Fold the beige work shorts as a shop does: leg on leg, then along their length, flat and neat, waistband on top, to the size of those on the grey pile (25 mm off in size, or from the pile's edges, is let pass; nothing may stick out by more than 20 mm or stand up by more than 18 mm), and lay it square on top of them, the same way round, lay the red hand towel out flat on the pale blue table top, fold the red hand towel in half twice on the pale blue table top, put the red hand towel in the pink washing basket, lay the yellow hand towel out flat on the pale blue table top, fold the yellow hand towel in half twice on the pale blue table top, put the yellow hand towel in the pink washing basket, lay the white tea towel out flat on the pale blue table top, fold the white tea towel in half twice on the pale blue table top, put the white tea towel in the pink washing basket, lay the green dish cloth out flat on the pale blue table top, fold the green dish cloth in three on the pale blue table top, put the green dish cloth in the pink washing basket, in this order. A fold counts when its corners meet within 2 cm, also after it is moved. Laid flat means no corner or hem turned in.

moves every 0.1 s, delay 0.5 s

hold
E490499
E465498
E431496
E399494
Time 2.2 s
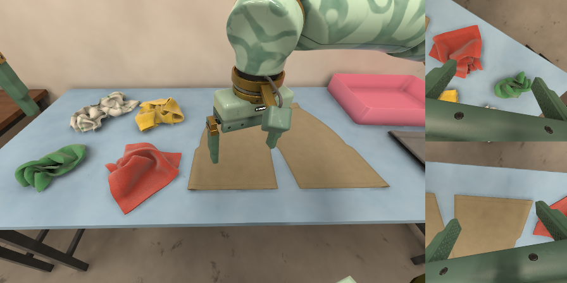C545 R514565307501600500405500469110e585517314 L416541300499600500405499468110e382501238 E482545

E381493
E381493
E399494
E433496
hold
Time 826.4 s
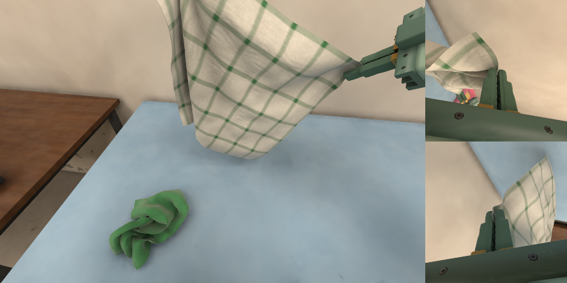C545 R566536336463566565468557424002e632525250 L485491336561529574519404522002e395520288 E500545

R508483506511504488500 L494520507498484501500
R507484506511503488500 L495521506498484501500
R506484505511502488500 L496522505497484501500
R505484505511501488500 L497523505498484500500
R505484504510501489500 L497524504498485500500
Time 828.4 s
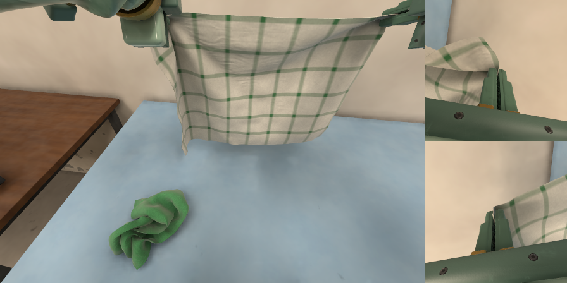C545 R576517344500537593500593463002e630521252 L478518343500538593500407538002e406511290 E500545

hold
hold
hold
hold
hold
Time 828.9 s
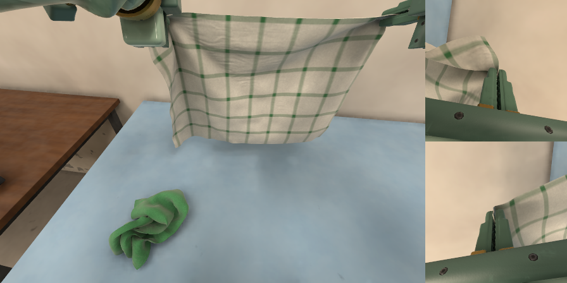C545 R576517344500537593500593463002e630521252 L478518343500538593500407538002e406511290 E500545

hold
hold
hold
hold
hold
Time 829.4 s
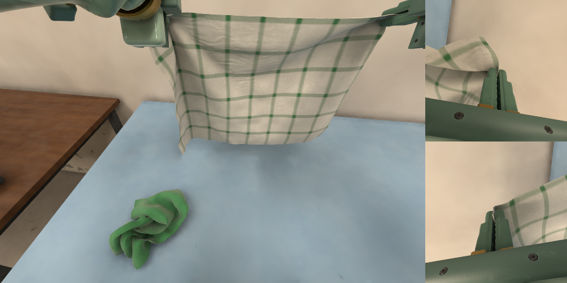C545 R576517344500537593500593463002e630521252 L478518344500538593500407538002e406511290 E500545

hold
hold
hold
hold
hold
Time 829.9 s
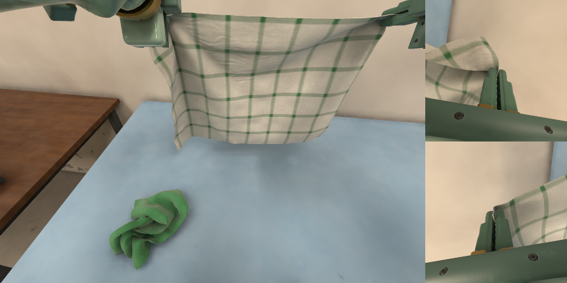C545 R576517344500537593500593463002e630521252 L478518343500538593500407538002e406511290 E500545

hold
hold
hold
hold
hold
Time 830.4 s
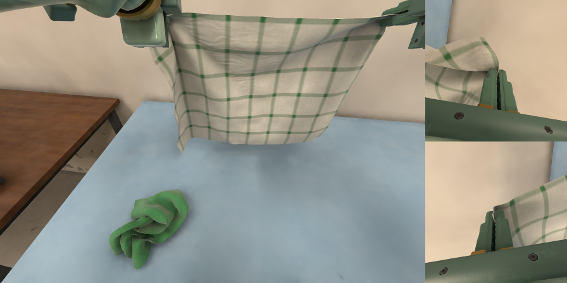C545 R576517344500537593500593463002e630521252 L478518343500538593500407538002e406511290 E500545

hold
hold
B499499500
B498496499
B495492498
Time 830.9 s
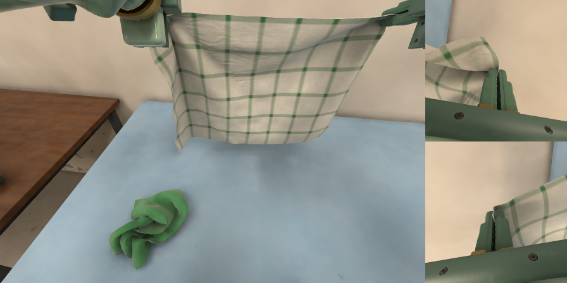C545 R576517344500537593500593463002e630521252 L478518343500538593500407538002e406511290 E500545

B492487496
B489482495
B487477494
B484473493
B482470492
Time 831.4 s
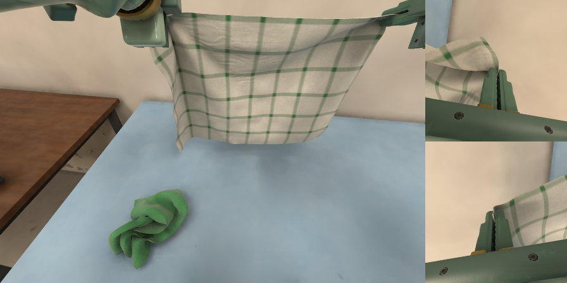C545 R576517344500537593500593463002e630521252 L478518343500538593500407538002e407511290 E500545

B479466491
L500499499 B477463490
B476460489
B475459489
B474457489
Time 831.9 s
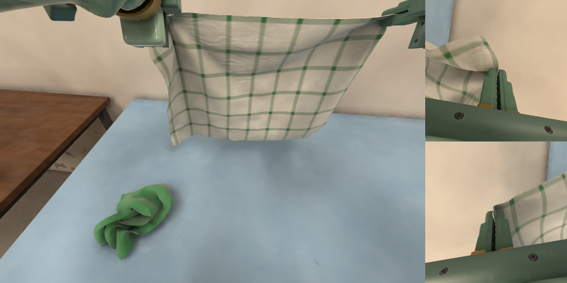C545 R576517344500538593500593462002e632521251 L478518343500538593500407538002e408511289 E500545

B473456488
B473455488
B472455488
B473455488
B474456488
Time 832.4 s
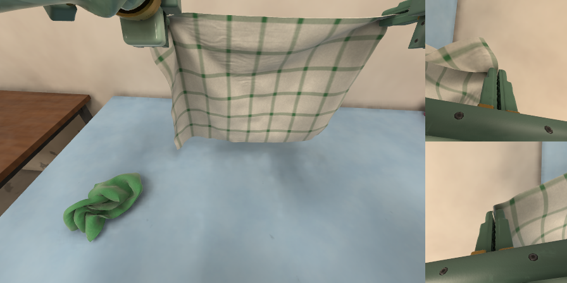C545 R576517344500538593500593462002e632521250 L478518344500538593500407538002e409511289 E500545

B474458489
B475460489
B477462490
B479465491
B481468491
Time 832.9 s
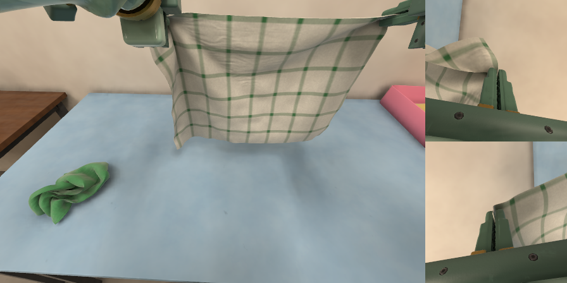C545 R576517344500537593500593463002e633521251 L478518344500538593500407538002e409511290 E500545

B483472492
B486476494
B488481495
B491485496
B494490497
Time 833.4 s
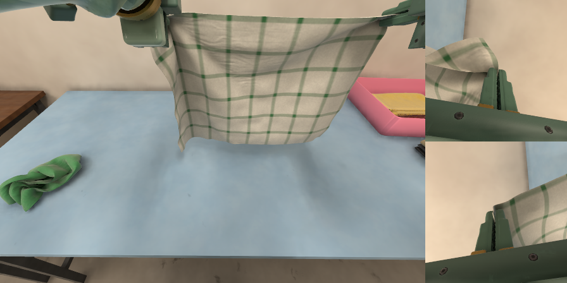C545 R576517344500537593500593463002e630521253 L478518344500537593500407537002e406511291 E500545

B497494498
hold
hold
hold
hold
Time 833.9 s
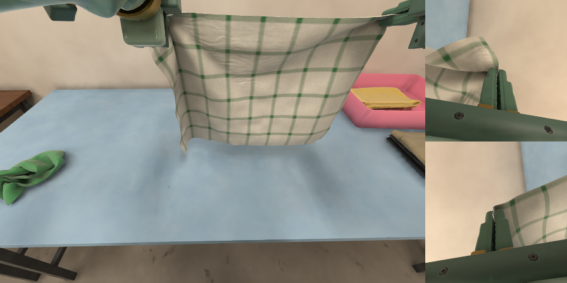C545 R576517344500537593500593463002e630521252 L478518344500537593500407537002e407511290 E500545

hold
hold
hold
hold
hold
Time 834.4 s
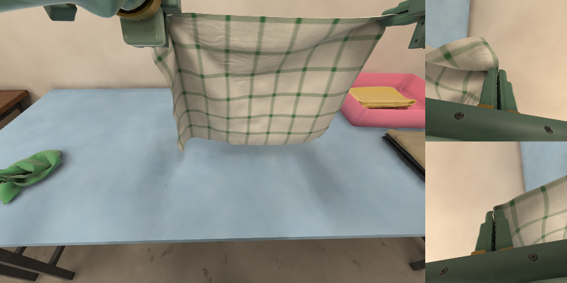C545 R576517344500537593500593463002e630521252 L478518344500538593500407538002e406511290 E500545

hold
hold
hold
hold
hold
